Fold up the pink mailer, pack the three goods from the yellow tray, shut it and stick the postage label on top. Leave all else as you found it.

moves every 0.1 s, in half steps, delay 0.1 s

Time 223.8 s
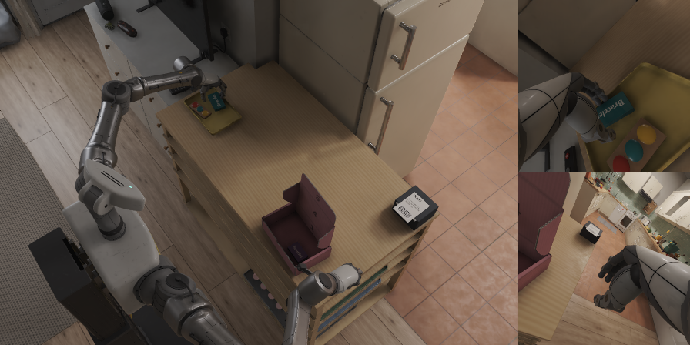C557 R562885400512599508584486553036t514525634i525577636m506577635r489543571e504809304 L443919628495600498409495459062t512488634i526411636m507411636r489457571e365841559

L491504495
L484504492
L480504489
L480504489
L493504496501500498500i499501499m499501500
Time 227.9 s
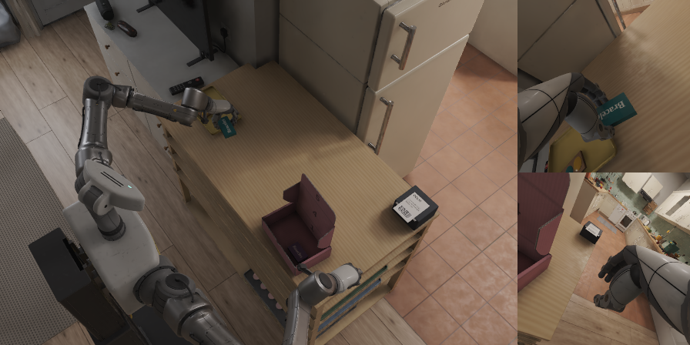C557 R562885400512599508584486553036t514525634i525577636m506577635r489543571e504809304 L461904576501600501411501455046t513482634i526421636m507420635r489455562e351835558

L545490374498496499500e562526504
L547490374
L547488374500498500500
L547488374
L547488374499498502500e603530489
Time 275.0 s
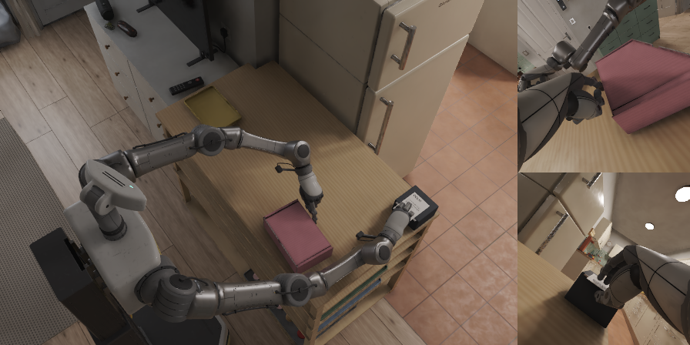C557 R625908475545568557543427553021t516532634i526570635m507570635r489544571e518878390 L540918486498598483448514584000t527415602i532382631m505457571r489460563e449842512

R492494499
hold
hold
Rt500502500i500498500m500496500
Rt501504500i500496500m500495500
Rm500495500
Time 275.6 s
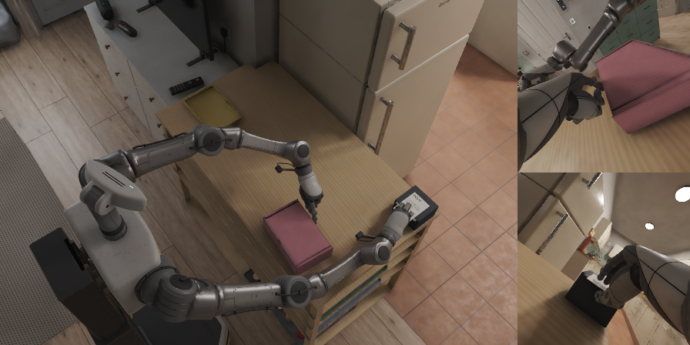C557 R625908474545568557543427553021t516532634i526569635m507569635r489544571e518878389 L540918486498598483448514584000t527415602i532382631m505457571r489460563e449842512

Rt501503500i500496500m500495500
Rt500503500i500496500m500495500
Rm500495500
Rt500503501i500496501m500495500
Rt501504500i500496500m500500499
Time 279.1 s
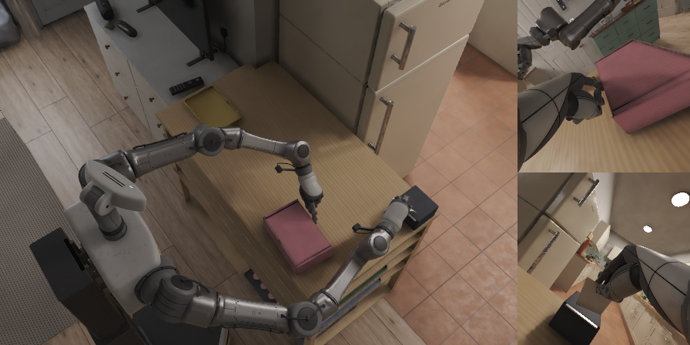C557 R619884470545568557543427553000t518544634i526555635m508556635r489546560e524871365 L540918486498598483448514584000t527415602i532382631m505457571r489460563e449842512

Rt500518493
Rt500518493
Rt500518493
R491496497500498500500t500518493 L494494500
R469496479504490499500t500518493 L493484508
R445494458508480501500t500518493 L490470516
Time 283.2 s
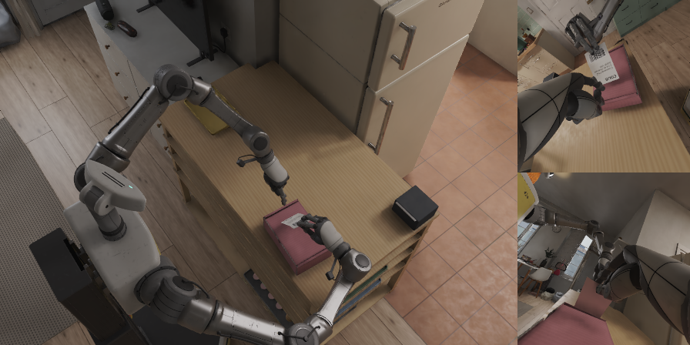C557 R532886452436548560475413543000t518544634i526556635m506555635r489546560e521872348 L507892492490599508424487563000t527415602i532382631m505457571r489460563e428785525

R499524497t496517493 L505504485
R500524494497500497500t496517493 L506506483
R503528491495500496500t496517493 L506508481
R504528489493500496500t496517493 L510512478500500500500
R504528489491500495500t496517493 L514520471
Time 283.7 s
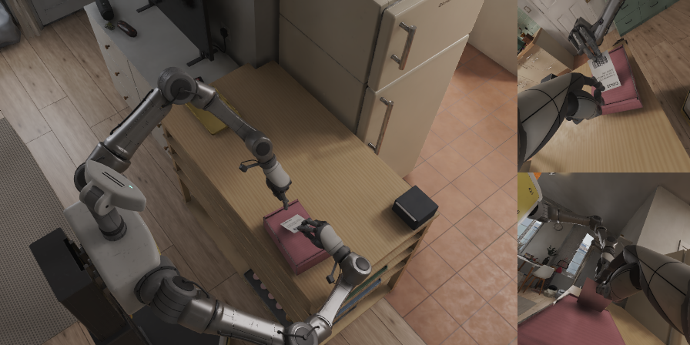C557 R533893451436550558474414545000t517544634i526555635m506555635r489546560e521874349 L509894488489599509424486563000t527415602i532382631m505457571r489460563e432786522

R503526491489500494500t496517493 L515528469
R503522492490500492500t496517493 L513532473
R500518494490500492500t495517493 L508532482
R499516496488500492500t495517493 L503532491
R498510499491500495500t495517493 L499528497
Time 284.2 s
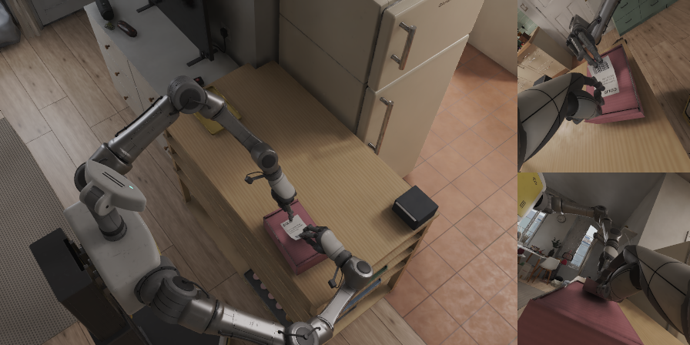C557 R535901449439558554469420552000t517544634i526555635m506555635r489546560e521873349 L513902481489599509424485563000t527415602i532382631m505457571r489460563e439792518

R498502499t495517493 L496522499
Rt495517493 L499506496i499500500
Rt495517493 L503490491i499501501
R498498499t495517493 L510482478
Rt495517493 L518486466i500499500
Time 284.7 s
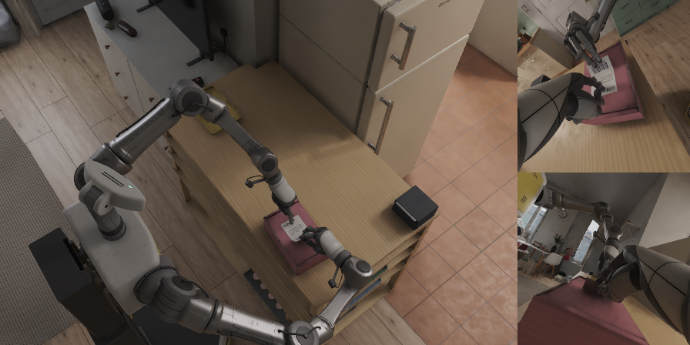C557 R535903448440562551468423555000t517544634i526555635m506555635r489546560e521872349 L514905479490599508424487563000t527415602i531382631m505457571r489460563e440795518

Rt495517493 L515498469i500499500
Rt494517493 L505508485
Rt494517493 L498516499
Rt494517493 L496524505
Rt494517493 L494526504
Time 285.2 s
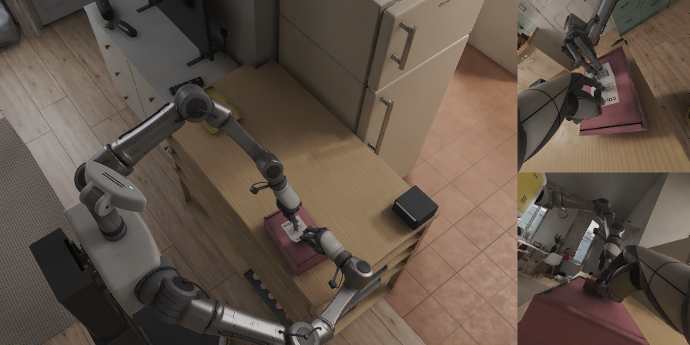C557 R535902448440562551468423555000t517544634i526555635m506555635r489546560e521872349 L517905473489599509424486563000t527415602i532381631m505457571r489460563e444795513

Rt494517493m500493496
Rt494517493
Rt494517493 Li498503501
Rt494517493i497492496
Rt496509497i499496498m500496498 Li497503501
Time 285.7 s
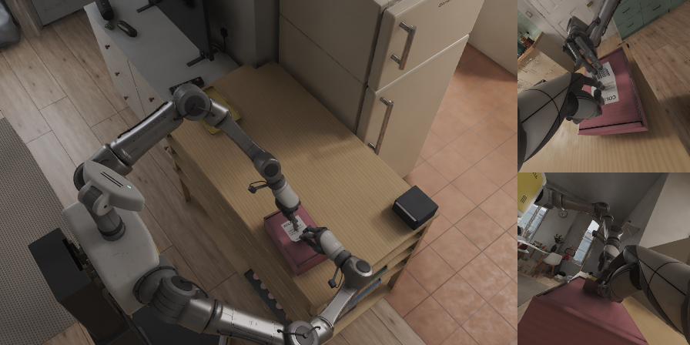C557 R535902448440562551467423555000t517544634i526555635m506555635r489546560e521872349 L517906474492600506424490564000t527415602i532380631m505457571r489460563e442798517

Rt500499500i501500500m500499500
Ri501500500m500501500 Li497503501
Rt500499500i500501500 L496518501
Rm500502500 Li497504501
Rt500499500i500502500 Li497504502
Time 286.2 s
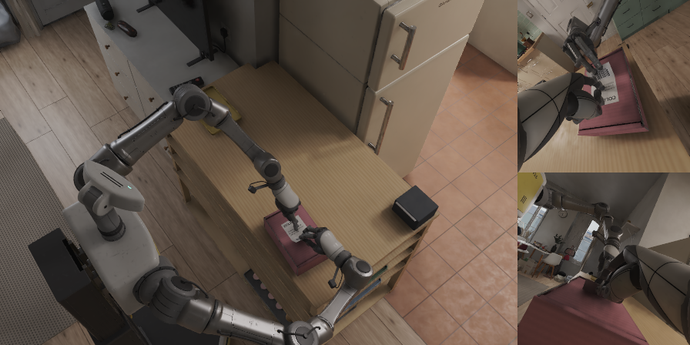C557 R535902448440562551467423555000t517542634i526556635m506556635r489546560e521872349 L517906474493600506424491564000t527415602i532380630m505457571r489460563e442799517

Rt499495500i500505500m500505500r500500501
Rt498489500i500510500m500510500r500498505 Li496505502
Rt497484500i500513501m500513500r500499506
Rt497482499i500512500m500512500r500499506 Li497505502
Rt498485499i500508500r500499506 Li497506503
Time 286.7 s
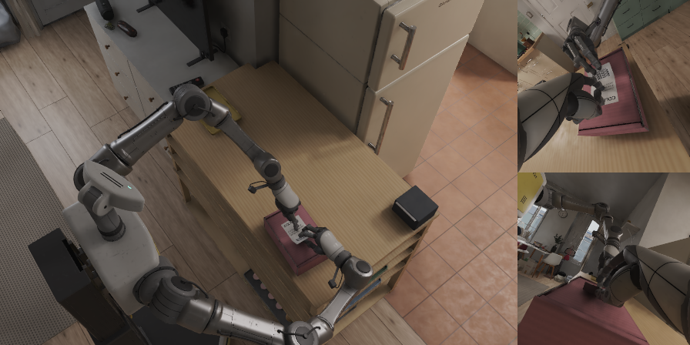C557 R535902448440562551467423555016t516533634i526566635m506566635r489545564e521872349 L517906474493600506424491564000t527415602i531380630m505457571r489460563e442799517

Rt498490499
Rm501502500r500499503
Rt499492501
Rt499493501r500500501 Li497507503
Rt499493502 Li497507503
Rt499494502 Li497507503
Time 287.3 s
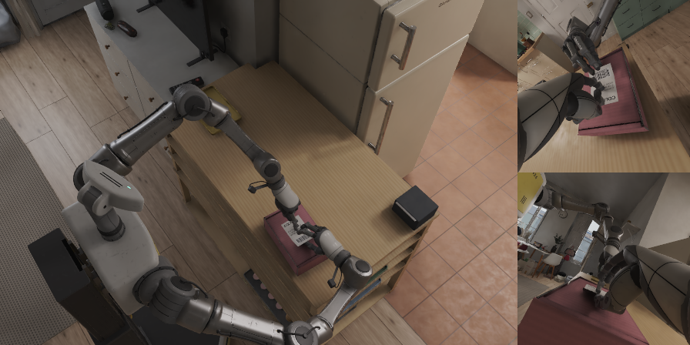C557 R534902448440562551468423555033t514524632i526574635m507574635r489544571e521872349 L517906474493600506424491564000t527415602i531380631m505457571r489460563e442799517

Rt499494502 Li498506502
Rt499494502 Li498507502
hold
Rt499494501
Rt499494501 Li497507502
hold
Rt499495501
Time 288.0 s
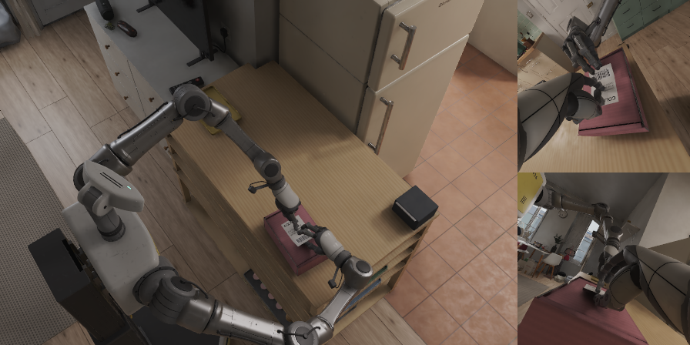C557 R535902448440562551468423555032t514525634i526574635m507574635r489544571e521872349 L517906474493600506424491564000t527415602i531381631m505457571r489460563e442799517

R500500500 Li498508503
R501498498
R501490496
R505480491 Li497508503
R510470484t500499499 Li497509503
R510466482498500499500t501505499
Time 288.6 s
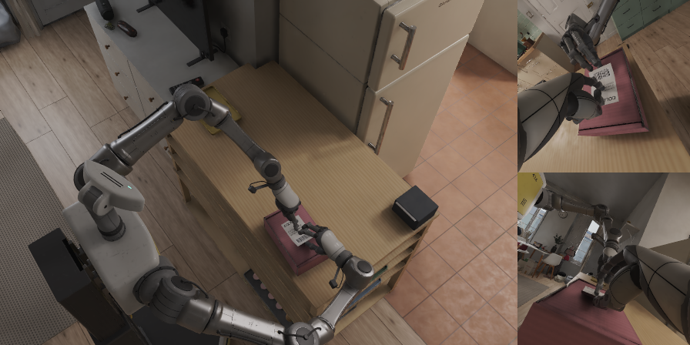C557 R535899447440562551467423555037t514521635i526574635m507574635r489544571e522871348 L517906474493600506424491564000t527415602i532381631m505457571r489460563e442799517

R511464480t501506499
R512460477497500497500
R516460472495500496500t500503500 Li497508503
R520466467495502496500
R518474460493506496500 L495518502
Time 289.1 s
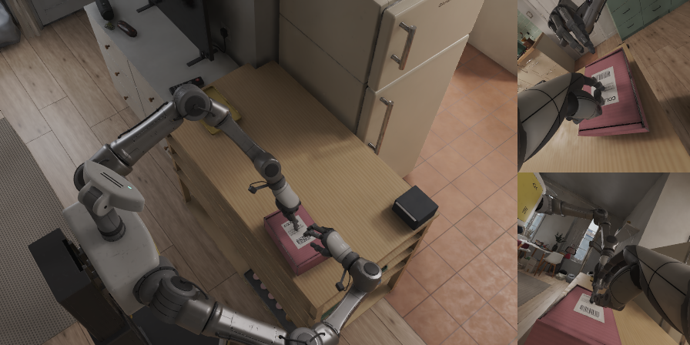C557 R539889439442565550466426557031t515527634i526574635m507574635r489544571e523864342 L517906474493600506424491564000t527415602i531381631m505457571r489460563e442799517

R516480453492514493500 L495514502i497509503
R515482444489524490500 L496502501
R511482436487532487500 L497484497
R509482431487540483500 L498468495
R505484424486546480500 L498460493i501498500
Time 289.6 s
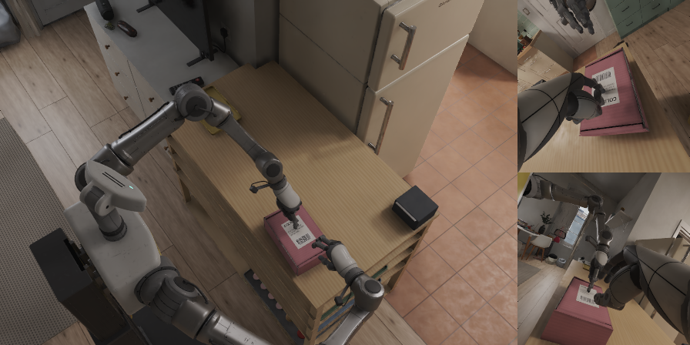C557 R545885425460575553473435571030t515528634i526574635m507574635r489544571e519853323 L518904473490599508424488563000t527415602i529389633m505457571r489460563e443796515

R503484417484554478500 L498460493i502493498
R504488413483560475500 L500466494i502493498
R502494433486546480500e437404436 L499476496
R500500470491522490500 L498490499i501498499
R501502496
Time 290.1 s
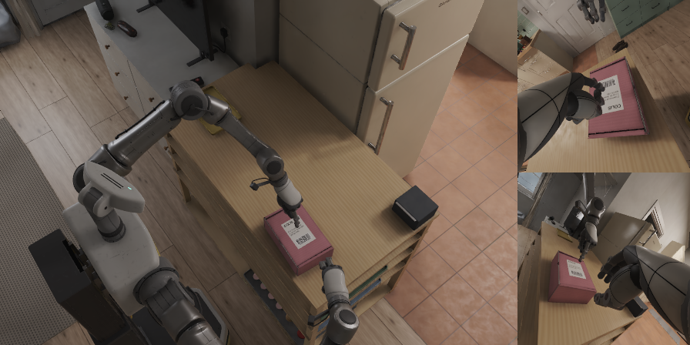C557 R548882405499586551498449586030t515528634i526574635m507574635r489544571e500827296 L518895471489599509424486563000t527415602i530382632m505457571r489460563e442788510

hold
hold
hold
R492496497
R492498497 L494496500
